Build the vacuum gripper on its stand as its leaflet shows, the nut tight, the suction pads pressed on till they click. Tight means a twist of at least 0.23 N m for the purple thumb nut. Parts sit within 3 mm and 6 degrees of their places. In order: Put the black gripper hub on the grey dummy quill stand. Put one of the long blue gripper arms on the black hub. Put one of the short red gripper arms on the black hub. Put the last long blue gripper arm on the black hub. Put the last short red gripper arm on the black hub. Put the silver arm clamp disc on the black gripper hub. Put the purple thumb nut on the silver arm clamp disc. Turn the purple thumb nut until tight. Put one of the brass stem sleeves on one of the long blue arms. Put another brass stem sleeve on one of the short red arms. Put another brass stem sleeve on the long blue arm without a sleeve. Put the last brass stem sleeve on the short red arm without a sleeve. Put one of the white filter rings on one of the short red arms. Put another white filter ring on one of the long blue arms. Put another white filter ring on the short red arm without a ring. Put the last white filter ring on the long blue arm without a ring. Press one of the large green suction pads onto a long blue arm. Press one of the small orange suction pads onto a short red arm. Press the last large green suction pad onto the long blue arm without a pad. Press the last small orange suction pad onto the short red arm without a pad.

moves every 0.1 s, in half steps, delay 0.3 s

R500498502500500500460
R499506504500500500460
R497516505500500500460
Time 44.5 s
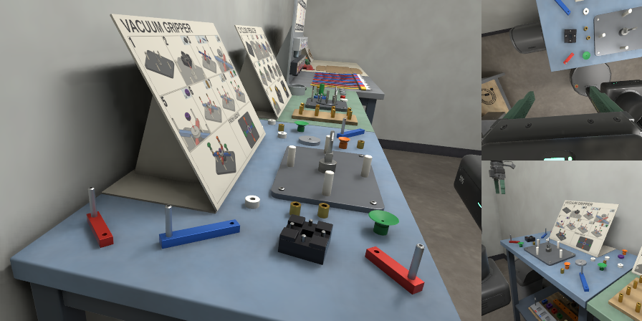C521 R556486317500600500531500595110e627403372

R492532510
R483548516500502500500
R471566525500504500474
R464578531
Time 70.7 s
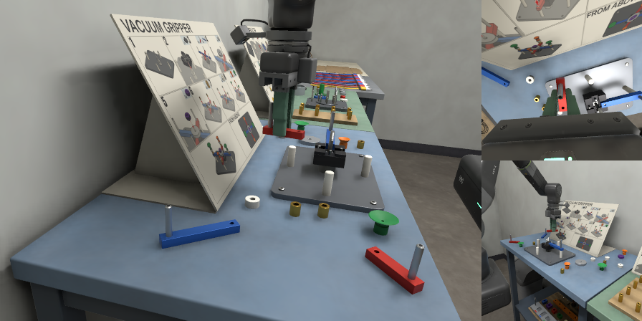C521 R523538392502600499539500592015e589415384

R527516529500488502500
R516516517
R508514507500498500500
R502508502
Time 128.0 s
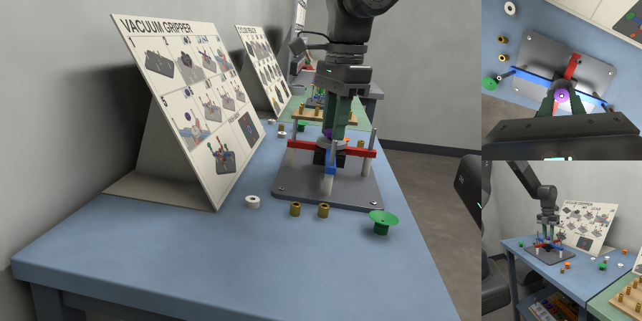C521 R545542400500600500497500600028e600410387

R500498502500614500500
R500500502500614500500
R500500502502614500500
R500500502502614500500
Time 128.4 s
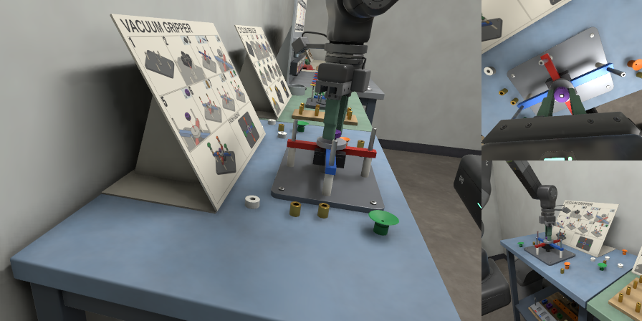C521 R545542400500600500572500569028e600410387

R500500502500614500500
R500500502500614500500
R500500502500614500500
R502500502500614500500
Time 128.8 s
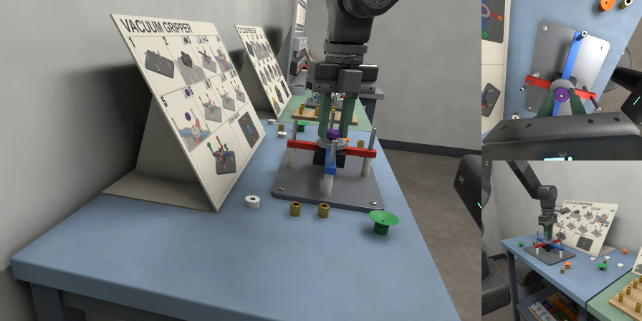C521 R545542400500600500600500503028e600410387

R502500502502614500500
R502500502500606500500
R502498502500566500500
R502498502500526500500
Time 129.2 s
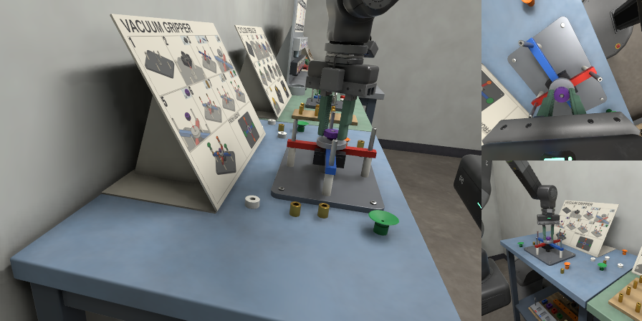C521 R545542400500600499569500428028e600410387

hold
hold
R502498502500498500515
R502498502500498500511
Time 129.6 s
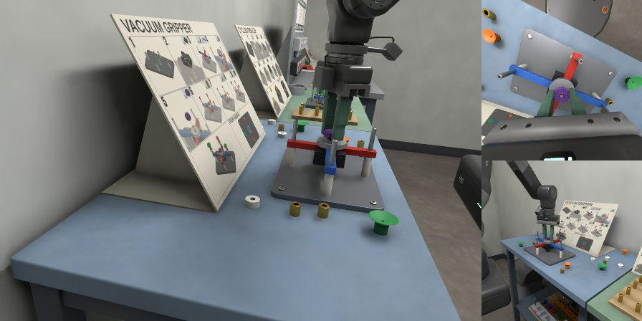C521 R545542400500600500524500403028e600410387

hold
hold
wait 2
R500500500500492500500
R500500500500454500500
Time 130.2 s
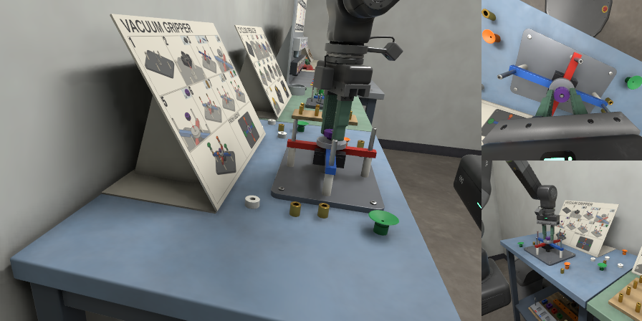C521 R545542401500600500525500403040e600410387

R502500500500412500500
R502498500500392500500
R502498500500388500500
R502500500500386500500
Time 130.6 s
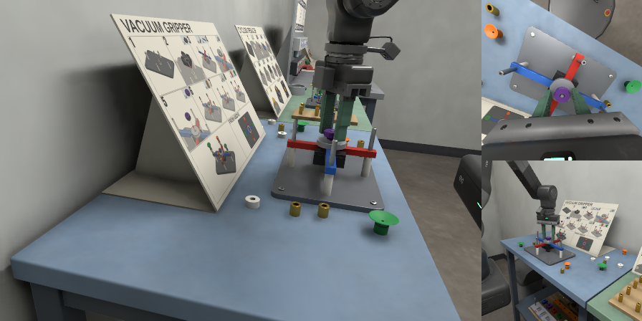C521 R545542401500600500538500408039e600410387

R502500500500386500500
R502500502500386500500
R502498502500386500500
R502498500500386500500
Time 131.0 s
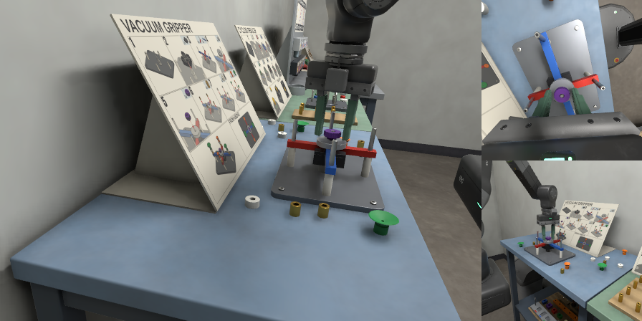C521 R545542401500600500593500464039e600410387

R500498500500386500500
R500500500500386500500
R502500502500388500500
R502500500500388500500
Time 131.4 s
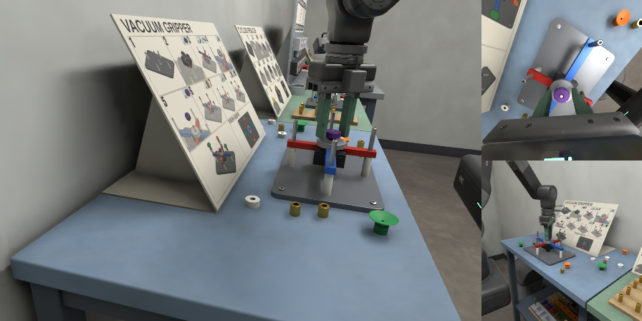C521 R545542400500600500583500555039e600410387

R502498500500386500500
R502498500500386500500
R502498502500386500500
R502500502500386500500
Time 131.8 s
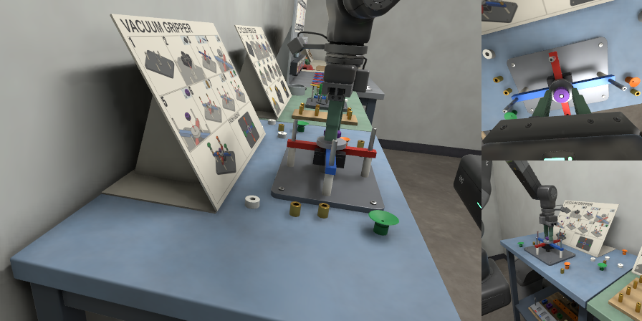C521 R545542401500600500515500599039e600410387

R500500500500386500500
R500500500500388500500
R502498500500388500500
R502498500500386500500
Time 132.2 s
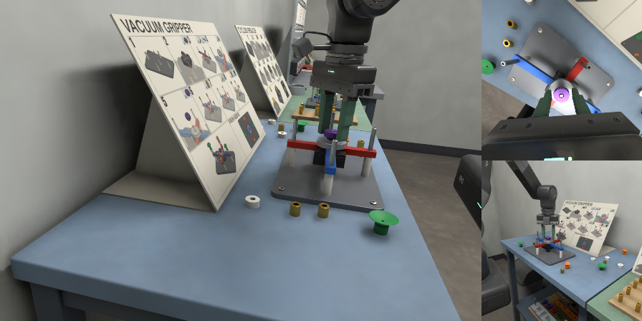C521 R545542401500600500436500577039e600410387

R502498500500386500500
R502500502500386500500
R502500502500386500500
R502500500500386500500
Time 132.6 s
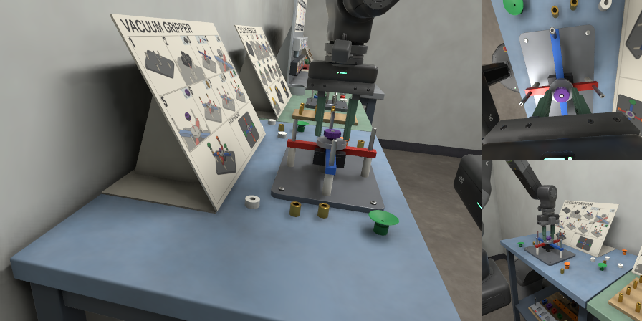C521 R545542400500600500400500505039e600410387

R500498500500388500500
R500498500498388500500
R502498502498394500500
R502500502500432500500
